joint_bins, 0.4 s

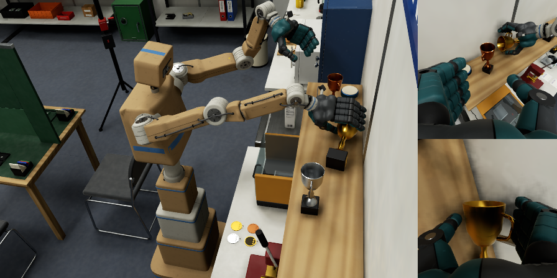R joints 105 15 6 22 -57 18, 908 -105 673, 78 17 -61, 63 -26 74, 115, tips 0 -72 180, 43 69 184, 14 69 184, -14 69 184, -43 69 184. L joints 79 44 80 -115 97 -92, 691 213 814, 70 -51 -50, -59 -81 0, 88, tips 0 58 180, 43 -56 184, 14 -56 184, -14 -56 184, -43 -56 184. Torso joints 733. Camera 821 -1447 1794, -27 70 -66, 96 26 -12

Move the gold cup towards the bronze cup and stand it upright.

104 127 177 121 105 139 160 128 137 128 128 120 128 128 120 128 128 120 128 128 120 128 126 128 129 128 127 128 145 128 128 128 128 128 128 128 128 128 128 128 128 128 128 128 130
